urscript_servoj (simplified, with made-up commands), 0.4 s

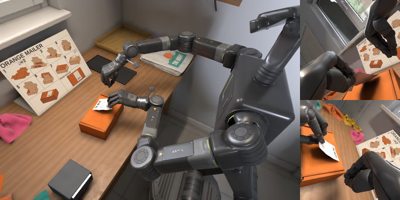R joints 79 27 -84 68 92 -43 -17, 621 -66 131, 9 11 -99, 62 78 14, 0, tips 14 39 124, 21 48 125, 4 49 125, -12 51 122, -28 53 109. L joints 54 17 -86 98 -35 -95 92, 551 42 141, 76 20 -62, -60 -15 -79, 0, tips 15 -40 124, 21 -50 125, 4 -52 125, -12 -46 121, -27 -49 109. Torso joints 350. Base. Camera 219 607 856, 17 -67 -73, -93 -34 10
right: servoj([1.3762, 0.4798, -1.4695, 1.1848, 1.6099, -0.7425, -0.2964])
right: rq_move(255)
right: set_thumb([0.014, 0.039, 0.124])
right: set_index([0.021, 0.048, 0.125])
right: set_middle([0.004, 0.049, 0.125])
right: set_ring([-0.012, 0.051, 0.122])
right: set_little([-0.028, 0.053, 0.109])
left: servoj([0.9354, 0.2910, -1.4962, 1.7101, -0.6070, -1.6583, 1.6040])
left: rq_move(255)
left: set_thumb([0.015, -0.040, 0.124])
left: set_index([0.021, -0.050, 0.125])
left: set_middle([0.004, -0.052, 0.125])
left: set_ring([-0.012, -0.046, 0.121])
left: set_little([-0.027, -0.049, 0.109])
set_torso([0.350])
set_base([0.000, 0.000, 0.0000])

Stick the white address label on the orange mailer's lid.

right: set_thumb([0.014, 0.043, 0.123])
right: set_index([0.022, 0.049, 0.125])
left: servoj([0.8848, 0.2799, -1.5438, 1.6581, -0.6832, -1.6589, 1.6734])
left: set_thumb([0.017, -0.055, 0.118])
left: set_index([0.020, -0.041, 0.122])
left: set_middle([0.005, -0.049, 0.123])
left: set_ring([-0.012, -0.045, 0.121])
left: set_little([-0.027, -0.050, 0.109])
set_base([0.000, 0.000, 0.0005])
